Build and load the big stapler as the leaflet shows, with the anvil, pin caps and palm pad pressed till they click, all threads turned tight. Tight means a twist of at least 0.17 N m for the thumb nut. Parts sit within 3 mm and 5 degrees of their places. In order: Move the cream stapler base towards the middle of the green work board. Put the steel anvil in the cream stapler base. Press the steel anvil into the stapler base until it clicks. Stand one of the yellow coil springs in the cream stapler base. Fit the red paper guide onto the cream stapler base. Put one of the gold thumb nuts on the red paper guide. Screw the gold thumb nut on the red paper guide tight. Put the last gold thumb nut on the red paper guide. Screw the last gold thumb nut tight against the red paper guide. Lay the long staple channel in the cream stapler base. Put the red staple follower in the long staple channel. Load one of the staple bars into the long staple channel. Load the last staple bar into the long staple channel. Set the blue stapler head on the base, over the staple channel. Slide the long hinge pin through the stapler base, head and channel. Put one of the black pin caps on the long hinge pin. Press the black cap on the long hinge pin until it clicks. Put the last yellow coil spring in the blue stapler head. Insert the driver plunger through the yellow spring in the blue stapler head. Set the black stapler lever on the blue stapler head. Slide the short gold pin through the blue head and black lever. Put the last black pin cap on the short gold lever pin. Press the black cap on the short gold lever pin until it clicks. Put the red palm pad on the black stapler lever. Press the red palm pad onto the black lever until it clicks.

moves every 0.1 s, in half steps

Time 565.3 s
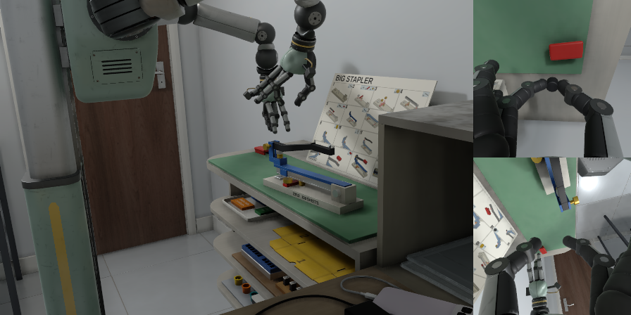C515 R537543567479593531406489469029t500476645i523602629m500523647r477600631e537456472 L528577654502600495467505594012t500516645i523423645m500486646r477420644e459473659

L503468436491552494500
L500484464493536497500
L498494487497514499500
hold
hold
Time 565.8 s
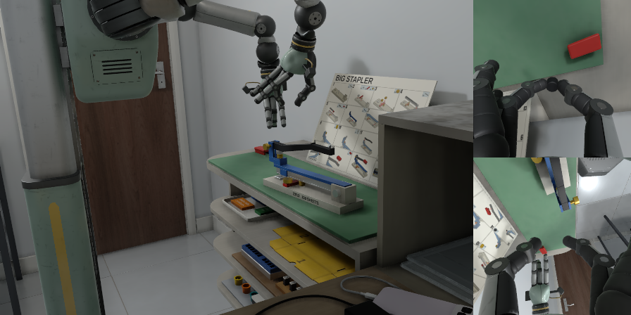C515 R537543567479593531406489469029t500476645i523602629m500523647r477600631e537456472 L529571643503599490496510599012t500516645i523423645m500486646r477420644e459471659

L498498497500500500500
hold
hold
R499498496 L498496497
hold
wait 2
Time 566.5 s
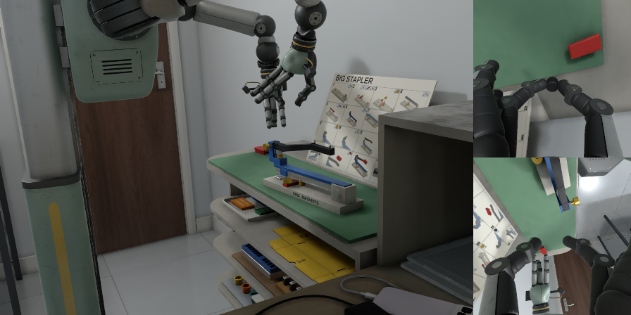C515 R537543567479593531406489469029t500476645i523602629m500523647r477600631e537456472 L529571643503599490496510599012t500516645i523423645m500486646r477420644e459471659

L501492476495528496500
L501486454492556491500
L501484447489566488500e502490499
L500484450490568485500e502484496
L500486452490566485500e503492498
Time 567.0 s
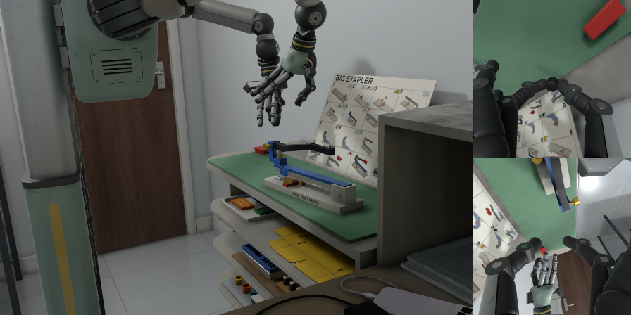C515 R537543567479593531406489469029t500476645i523602629m500523647r477600631e537456472 L530568631504598480547515587012t500516645i523423645m500486646r477420644e458469659

L500488452490566485500e507494496
L501488454491566482500
R498500497 L502488456491566479500
L501488454490566478500
L499490455490564478500
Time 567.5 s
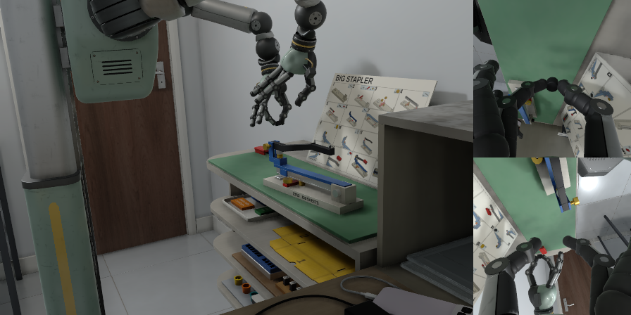C515 R537543567479593531406489469029t500476645i523602629m500523647r477600631e537457472 L530565619506595468590509542012t500516645i523423645m500486646r477420644e458468659

L500490457491564475500
L502488456491564472500
L500488457491562472500
L499490455492562469500e505496497
L500490452492562467500e505494497
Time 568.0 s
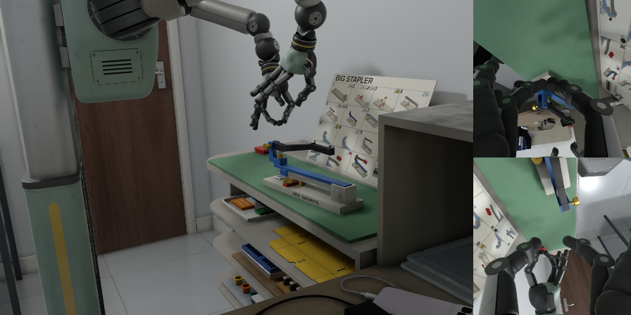C515 R537543567479593531406489469029t500476645i523602629m500523647r477600631e537456472 L531563609508590458599487490012t500516645i523423645m500486646r477420644e457467659

L501488451492562467500e510492493
L501488451492560467500e509502496
L502486448493558464500e506516498
L500486445493556464500e508516497
L498486443495556463500
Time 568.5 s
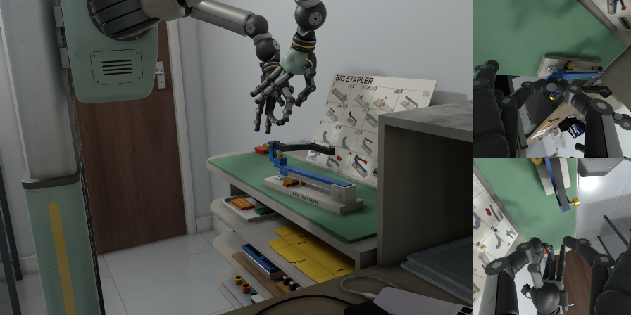C515 R537543567479593531406489469029t500476645i523602629m500523647r477600631e537457472 L531560595509584447570457443012t500516645i523423645m500486646r477420644e458468659

L501480437493556461500
L502476431495550463500
L502472424496532476500
L501468422498514489500
L500472435
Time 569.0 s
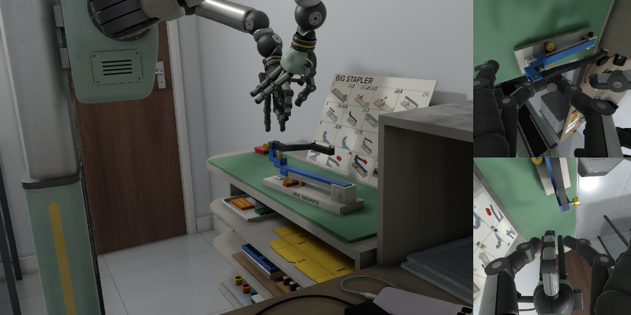C515 R537543567479593531406489469029t500476645i523602629m500523647r477600631e537457472 L532553577510580440532441426012t500516645i523423645m500486646r477420644e463467656

L500480457
L499490477
hold
L499498498
hold
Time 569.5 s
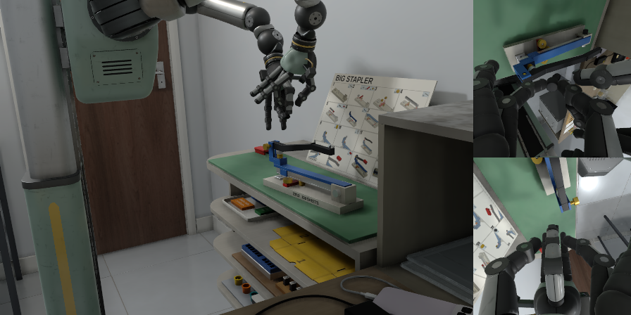C515 R537543567479593531406489469029t500476645i523602629m500523647r477600631e537457472 L533551571510579440532440426012t500516645i523423645m500486646r477420644e466466655

hold
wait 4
R494508502 L499498498
R491518504
R490526507
R490528507501500502500
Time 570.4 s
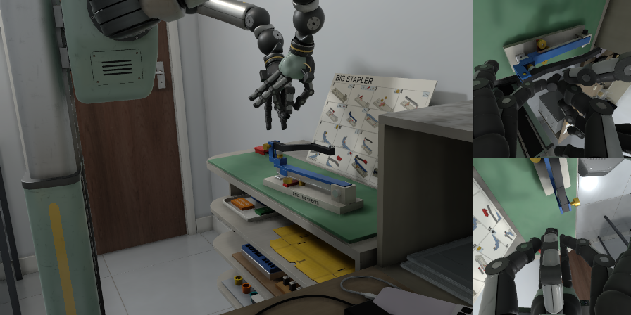C515 R536547568479593531406489469029t500476645i523602629m500523647r477600631e538459474 L533551571510579440532440426012t500516645i523423645m500486646r477420644e466466655

R490526507
R493520504
hold
hold
hold
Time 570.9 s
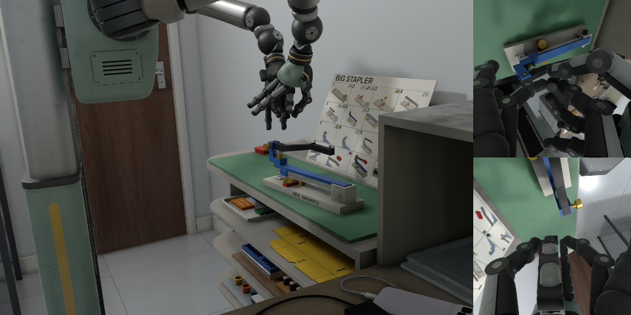C515 R534551569478593531406488469029t500476645i523602629m500523647r477600631e538462475 L533551571510579440532440426012t500516645i523423645m500486646r477420644e466466655

hold
R499500498t500502500m500498500r500503498
Rt500506500m500495500
R499500498t500509500m500492500
Rt500511500m500490500
Rt500503499m500496499
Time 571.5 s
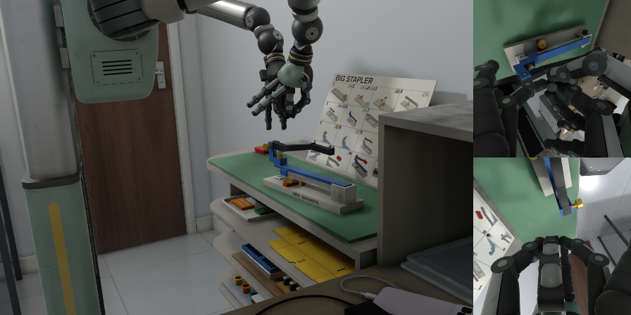C515 R534552570478593531406488469015t500483645i523602629m500516647r477602629e538462475 L533551571510579440532440426012t500516644i523423645m500486646r477420644e466466655

Rt500505498i500497503m500491497r500497503
Rt500508496i500494505m500486494r500494505
Rt500510496i500494505m500484494r500494505
Rt500511496i500494505m500484494r500494505
Ri500494505r500494505
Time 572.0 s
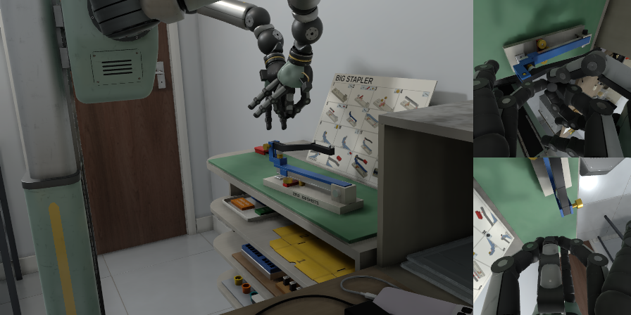C515 R534552570478593531406488469013t500484644i523597634m500514646r477597634e538462475 L533551571510579440532440426012t500516645i523423645m500486646r477420644e466466655

Ri500493505r500493505
Ri500494504r500494504
Lt500492497m500511496r500501500
Rt500510496i500495503m500484493r500495503 Lt500497499m500504499
Ri500495503r500495503 Lt500501500m500499500r500499500
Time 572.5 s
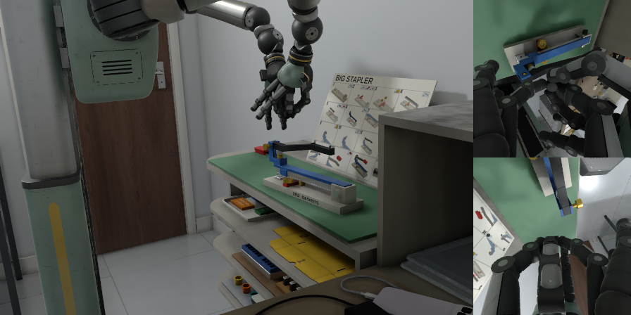C515 R534552570478593531406488469013t500484644i523588641m500515646r477588641e538462475 L533551571510579440532440426013t500517645i523423645m500485646r477421645e466466655

Lr500499500
Ri500496502r500496502 Lt500501500
Lt500501500m500499500
Lt500503500m500497500
Ri500497501r500497501 Lt500506500i500492496m500494500r500493496
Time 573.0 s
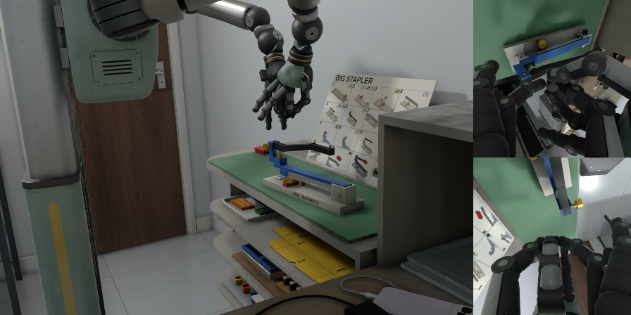C515 R534552570478593531406488469012t500484644i523583643m500514646r477582643e538462475 L533551571510579440532440426019t500520645i523422645m500483646r477419644e466466655

L497496499t500506500i500485492r500488493
Ri500497501r500497501 L495482511t500504500i500481488r500484489
Ri500497501r500497501 L492468524502500499500t500501500i500487491r500486490
L479474548509500499500i500489492r500490492
L463492568517500503500i500493494r500494495e464478514
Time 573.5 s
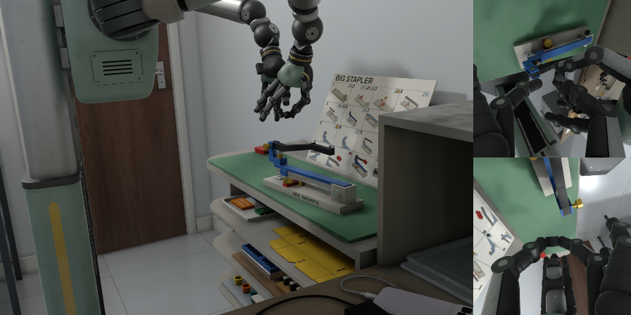C515 R534551570478593531406488469012t500484644i523578645m500514646r477578645e538462475 L530547579510582444532444424028t500524645i523400632m500479646r477400632e461464657

L449512582528500506500r500496497e466474510
L442526586535500506500i500499499e471478507
L441532588539500508500i500496496e478494507
L441532588542500508500i500496496e486500504
R501496497496506505500 L441532588543502507500
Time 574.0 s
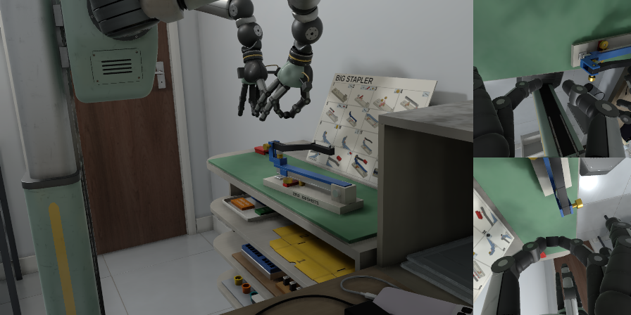C515 R534552570478593531406488469012t500484644i523578645m500514646r477578645e538462475 L514554604505596473535473410028t500524645i523401632m500478646r477397629e451460661

R502496496493512512500 L442532586540502507500i500498498
R501506497489524519500 L445528580535500506500
R498518501483532525500 L451522571529500504500i500498498
R498526504479538530500 L464518550519500504500
R498526504476542533500 L478516532512500504500
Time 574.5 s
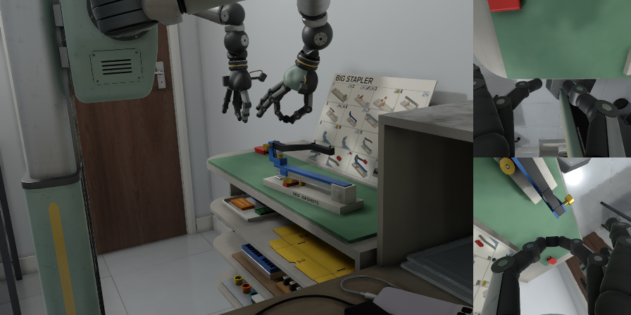C515 R534555570465590525407464499012t500484644i523578645m500514646r477578645e539467481 L502561623501600498535498406028t500524645i523403634m500478646r477397629e445461662

R499528503472544533500 L490510514i500495496
R499526503469544533500 L497502502503500501500
R498526504469542533500 Li500496496
R498526504468542531500 Li500497497
R497530502465540530500e474526577 Li500497497
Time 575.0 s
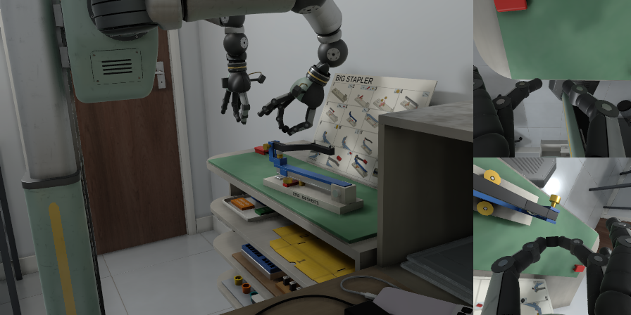C515 R534563572446583517430446547012t500484644i523578645m500514646r477578645e536477495 L502562624500600500535500406028t500524645i523401632m500478646r477397629e445462663

R497530502462538530500e462520590 L498498497
R498530504464534526500e457522591
R498530504472526519500e464524572
R497528499483516511500e472528545 Li500496496
R498526497493506504500e483526528
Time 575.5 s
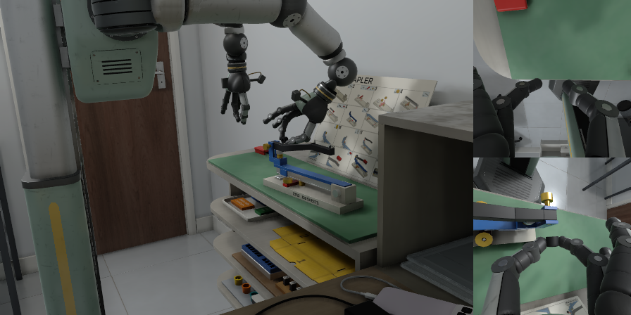C515 R534570573435575511454450574012t500484644i523578645m500514646r477578645e528483513 L501562625500600500535500406028t500524645i523400631m500478646r477397629e446462663

R497518495498502501500
hold
hold
R496498498
L498496497t500502500m500498500
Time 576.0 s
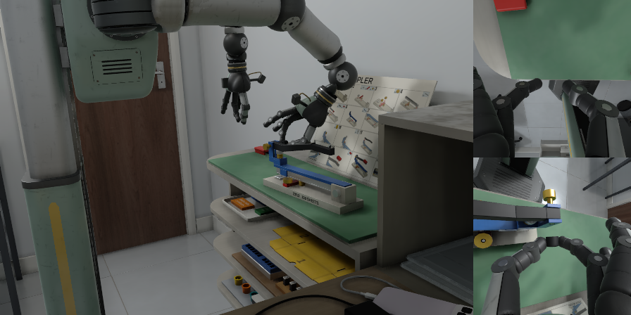C515 R534573573435575511455451574012t500484644i523578645m500514646r477578645e527485514 L501562624500600500535500406028t500524645i523400631m500478646r477397629e446462663

L498490482502494499500t500505500m500494500
L498484465503488498500t500509500m500491500
L497488442505478497500t500511500m500489500e547478476
L497498420507466496500t500512500m500489500
L497502408510454493500t500510500m500491500
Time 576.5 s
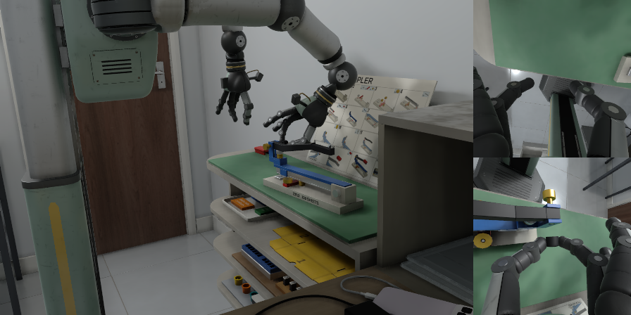C515 R534573573435575511455451574012t500484644i523578645m500514646r477578645e527485514 L501561613502600504550502413049t500534645i523400631m500467646r477397629e454458659

L498504403512446492500m500494500
L497504406511444491500
L496504407510442486500
L497504408509442484500e602486401
L496504407509442484500e598476377
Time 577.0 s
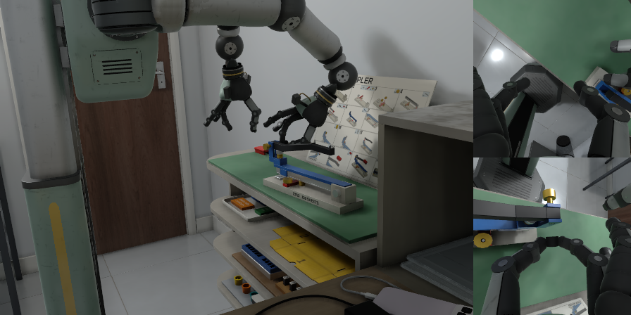C515 R534573573435575511455451574012t500484644i523578645m500514646r477578645e527485514 L501562586508598518589501454061t500540645i523400631m500461646r477397629e483454637

L496504407508442483500e587472360
L496504404508442480500e574472348
L497504401507444481500e557480344
L496508404505450482500e539488349
L501522425504460485500e525498375
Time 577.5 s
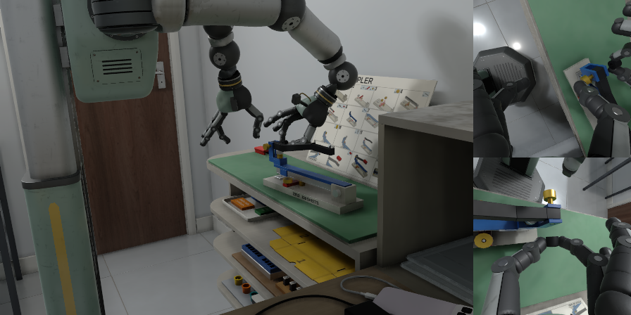C515 R534573573435575511455450574012t500484644i523578645m500514646r477578645e527484514 L501565561512595530599487502061t500540645i523400631m500461646r477397629e502447596

L507534452502474489500e517518417
L509538484500486493500e513528465
L509534506
L505520511
hold
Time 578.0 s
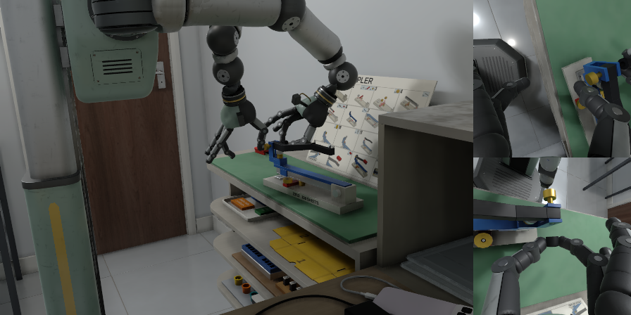C515 R534573573435575511455451574012t500484644i523578645m500514646r477578645e527485514 L503573559513594532598483511061t500540645i523400631m500461646r477397629e505452585

hold
L498498497
hold
L497496499
L498492501
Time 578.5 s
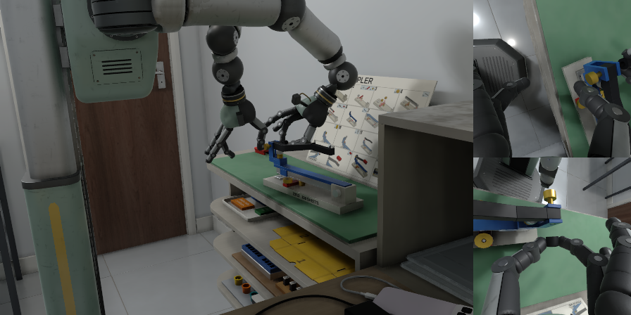C515 R534573573435575511455450574012t500484644i523578645m500514646r477578645e527485514 L503572559513594531598483511061t500540645i523400631m500461646r477397629e505452586

L501492502
L504496502
L505498504
L505498504
L505498504
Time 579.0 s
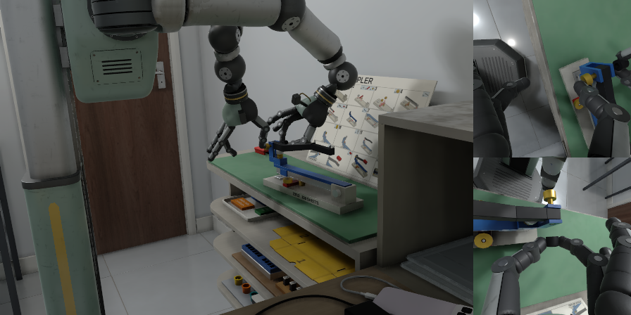C515 R534573573435575511455450574012t500484644i523578645m500514646r477578645e527485514 L505571560513594531598483511061t500540645i523400631m500461646r477397629e505451587

L505500504
L508500504
L507498503
L504498502
Lt500501500
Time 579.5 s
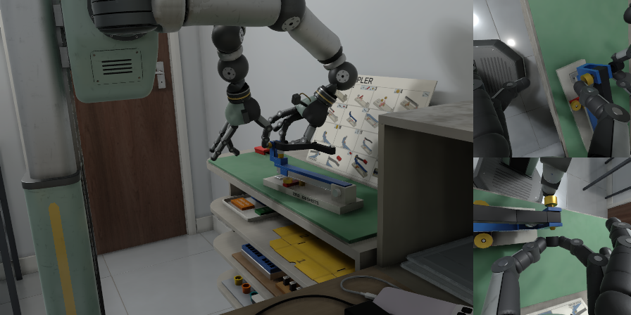C515 R534573573435575511455450574012t500484644i523578645m500514646r477578645e527485514 L507571561513594531598483511061t500540645i523400631m500461646r477397629e505451588

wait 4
L497500499
hold
hold
L497498499t500502500
hold
hold
hold
L498496501
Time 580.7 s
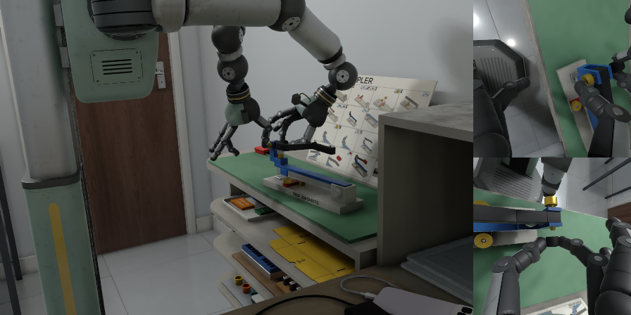C515 R534573573435575511455450574012t500484644i523578645m500514646r477578645e527485514 L506572561513594531598483511062t500541645i523400631m500461646r477397629e505451589

L499496503
L501498502
L504500502
hold
L501498502
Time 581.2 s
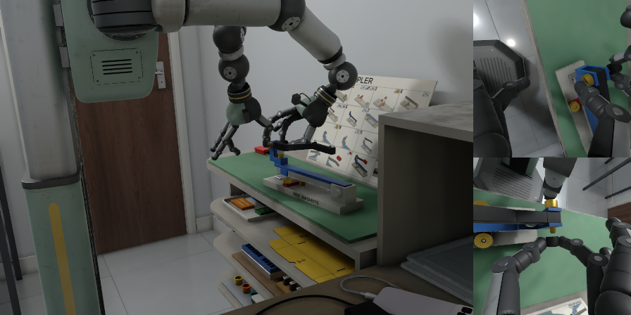C515 R534573573435575511455450574012t500484644i523578645m500514646r477578645e527485514 L507571562513594531598483511062t500541645i523400631m500461646r477397629e505451589

Lt500500499
hold
hold
Lt500501500
hold
R496498498498498504500 Lt500501501
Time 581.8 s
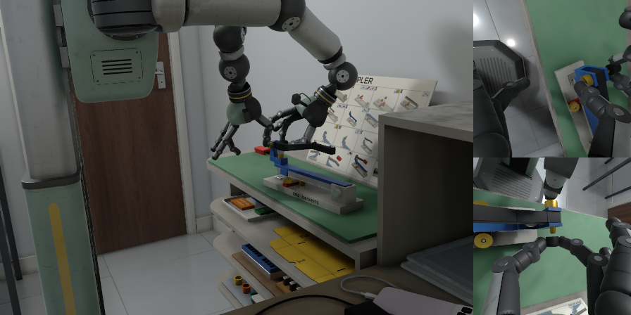C515 R534573573435575511455450574012t500484644i523578645m500514646r477578645e527485514 L507571562513594531598483511062t500541644i523400631m500461646r477397629e505451590

hold
R496498501498498501500
hold
R496498498
hold
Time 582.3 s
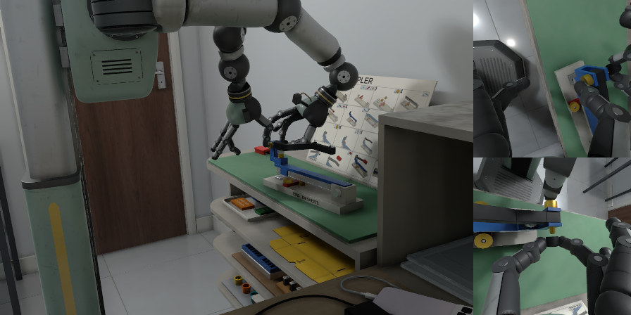C515 R534573573433574509455451574012t500484644i523578645m500514646r477578645e525485517 L507571562513594531598483511062t500541645i523400631m500461646r477397629e505451590

R495498496
R493498497e506496494
R492498496e508494490
R494498494e503496491
R494496494501500502500e502500496
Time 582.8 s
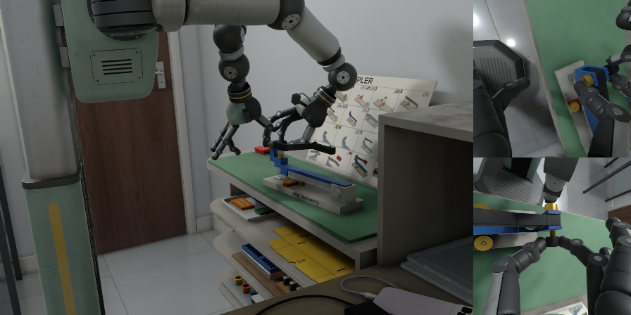C515 R533573572433574509455451575012t500484644i523578645m500514646r477578645e526484515 L507571562513594531598483511062t500541645i523400631m500461646r477397629e505451590

Re502500499
R493498497
R492498496
R492498496
R494498494
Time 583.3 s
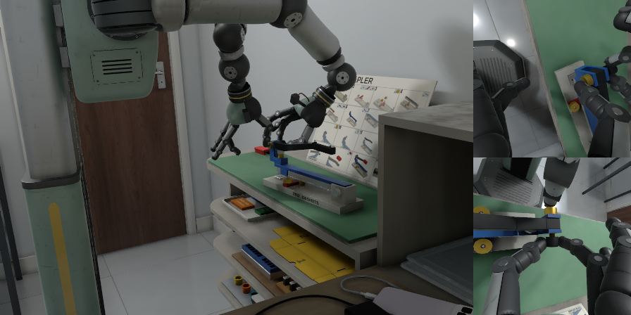C515 R532573572433574509455450574012t500484644i523578645m500514646r477578645e528483513 L507571562513594531598483511062t500541645i523400631m500461646r477397629e505451590

R492498496
R492498496 Lt500500501
Lt500500501
Lt500501500
Lt500501499
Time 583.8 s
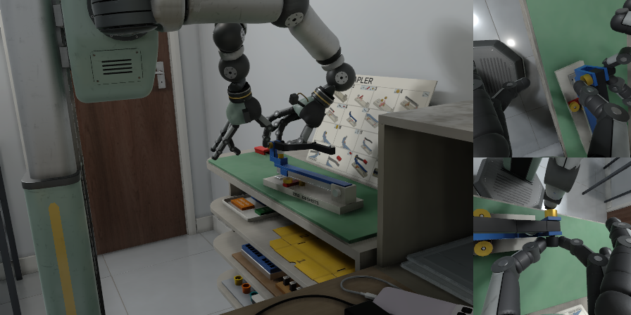C515 R531573571433574509455450574012t500484644i523578645m500514646r477578645e528483512 L507571562513594531598483511061t500540646i523400631m500461646r477397629e505451590

hold
hold
hold
hold
R494498499
Lt500502500
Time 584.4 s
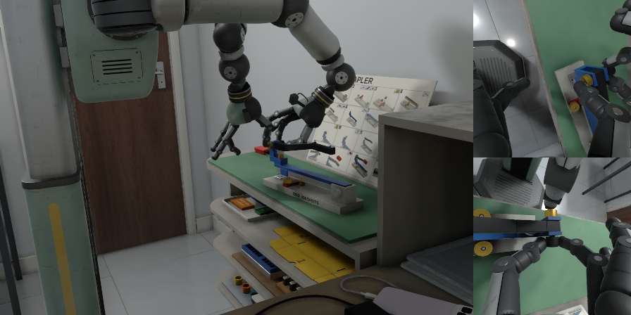C515 R531573571433573509455450574012t500484644i523578645m500514646r477578645e528483512 L507571562513594531598483511061t500540645i523400631m500461646r477397629e505451590

hold
hold
Rt500505498m500492497 Lt500502501
Rt500499500m500499500
Rm500501500
Lt500503500
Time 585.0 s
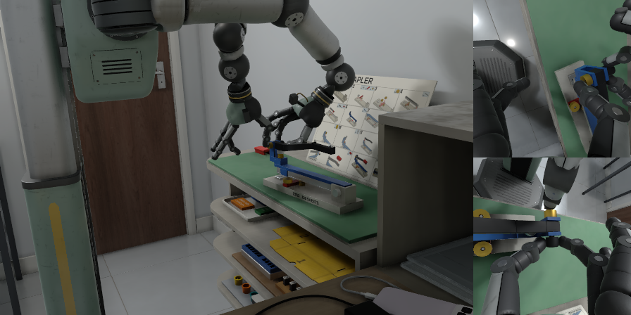C515 R531572571433573509455450574015t500483645i523578645m500516647r477578645e528483512 L507571562513594531598483511061t500540645i523400631m500461646r477397629e505451590

Rt500499500m500501500 L499500498
hold
Rt500495500m500504500
R499496498t500496500
R509482496i500507497r500507497
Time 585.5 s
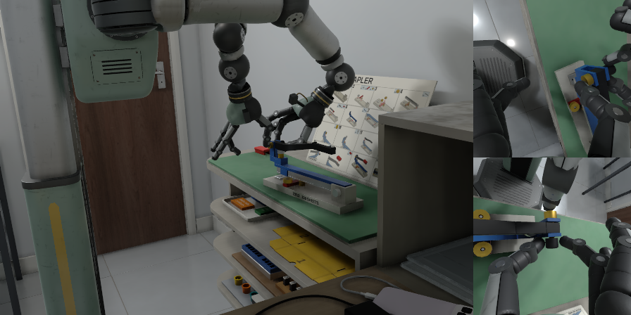C515 R531572571433573509455450574021t500480645i523578645m500519647r477578645e528483512 L507571562513594531598483511062t500541645i523400631m500461646r477397629e505451589

R523464494t500498500i500516491r500516491 Lt500501500
R536440493i500516491m500501500r500516491
R540420488i500515490r500515490e494450502
R526408466i500511492r500511492e512428468
R506408441499500498500
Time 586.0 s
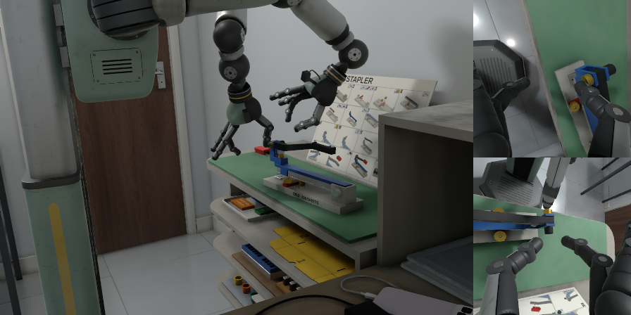C515 R539558570433574509455450574025t500478645i523596634m500520647r477596634e529470510 L507571562513594531598483511062t500541645i523400631m500461646r477397629e505451589

R497422413498500487500i500504496r500504496
R495444391496498476500r500502498
R494466379494498470500 Lt500501500
R495482376494498466500 L499496498t500500501
R494492379495500463500 L497482499t500500501
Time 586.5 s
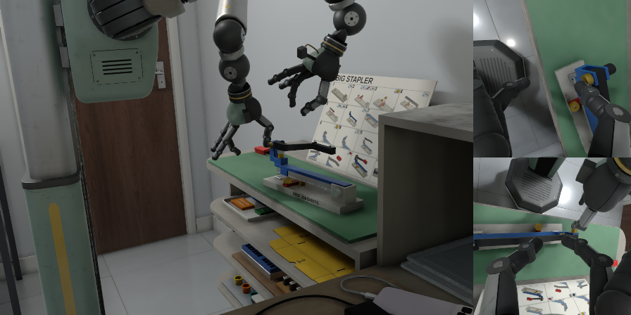C515 R540543540451587506445463575025t500478645i523602629m500521647r477602629e536452474 L507571562513594531598483511062t500541645i523400631m500461646r477397629e505451590

R495494381495500460500i500501500 L498468501497496499500t500499500
R495496384495498460500e473466383 L514470507488486501500t500500499
R493498385493498461500e465470393 L533478517478476503500
R495504384492500462500e462482396 L545484525469468504500
R496512385494500466500e459496398 L549488527467464505500
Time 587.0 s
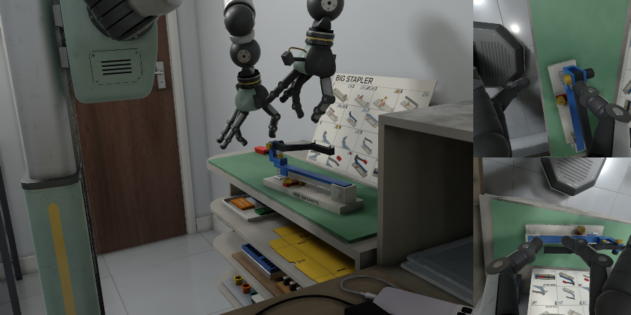C515 R540543511482598503437486576025t500478645i523603629m500521647r477602629e529445440 L512565563509597522596486525062t500541645i523400631m500461646r477397629e499447606

R496530385497500473500e460516400 L548492526470464506500
R497546391497500481500e467532414 L542494520476470507500
R498560417e482540445 L532498515484480506500
R499566448e497540471 L521504510491488504500
R499558477 L512504507
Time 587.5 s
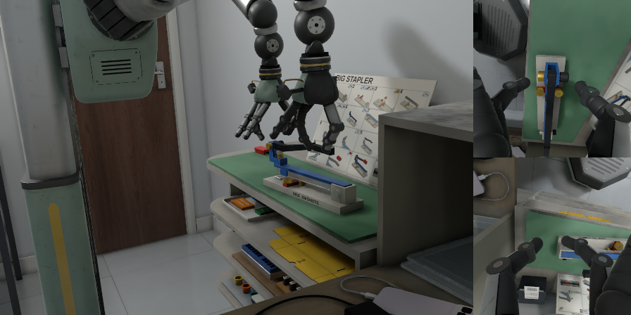C515 R541556483500600500436500577025t500478645i523603629m500521647r477602629e521453419 L524564568500600501586500552062t500541645i523400631m500461646r477397629e493451623

R498544494e513532501 L502500503497498499500
R497522502e509522503
L496498501
hold
hold
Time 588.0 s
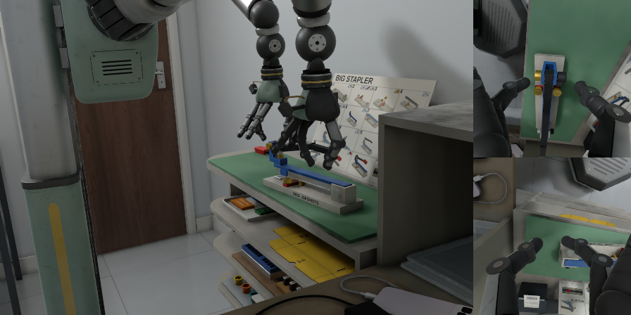C515 R541562482500600500436500577025t500478645i523603629m500521647r477602629e523457419 L524565569500600500585500553062t500541645i523400631m500461646r477397629e493452624

hold
hold
R499498503
R501498504 L498500504
hold
